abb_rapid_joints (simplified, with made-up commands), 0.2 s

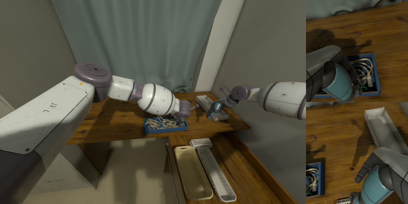R joints 117 66 -116 91 -80 52 -126, 717 -404 237, -26 52 -82, 83 -31 -46, 13, tips 21 34 153, 23 81 155, 8 54 93. L joints 111 5 -118 89 -118 61 -51, 712 -207 162, -6 -33 -94, -90 -40 20, 0, tips 19 -46 153, 26 -58 153, 9 -56 78. Torso joints 520. Base. Head 0 36. Camera 174 0 750, 81 0 -58, 0 -100 0
T_ROB_R: MoveAbsJ [117.0,65.8,-116.4,90.8,-79.5,51.8,-126.3], v10, fine, tool0;
T_ROB_R: g_MoveTo 13.1;
T_ROB_R: Set_thumb [20.9,34.4,152.9];
T_ROB_R: Set_index [23.0,81.5,154.5];
T_ROB_R: Set_middle [8.4,54.3,93.3];
T_ROB_L: MoveAbsJ [111.3,5.0,-118.0,89.1,-118.2,61.2,-51.3], v10, fine, tool0;
T_ROB_L: g_MoveTo 0.0;
T_ROB_L: Set_thumb [19.1,-45.7,152.6];
T_ROB_L: Set_index [26.1,-57.9,153.0];
T_ROB_L: Set_middle [8.8,-56.1,78.5];
Set_torso [520.0];
Set_base [0.0,0.0,0.0];
Set_head [0.1,35.6];

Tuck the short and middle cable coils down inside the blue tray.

T_ROB_R: g_MoveTo 13.6;
T_ROB_R: Set_thumb [21.0,34.2,153.0];
T_ROB_R: Set_index [22.6,82.2,154.9];
T_ROB_R: Set_middle [8.3,54.2,93.4];
T_ROB_L: MoveAbsJ [111.8,3.2,-118.6,90.6,-121.8,66.7,-42.1], v40, fine, tool0;
T_ROB_L: g_MoveTo 0.3;
T_ROB_L: Set_thumb [24.1,-74.7,141.6];
T_ROB_L: Set_index [31.1,-32.9,140.0];
T_ROB_L: Set_middle [8.8,-56.1,78.4];
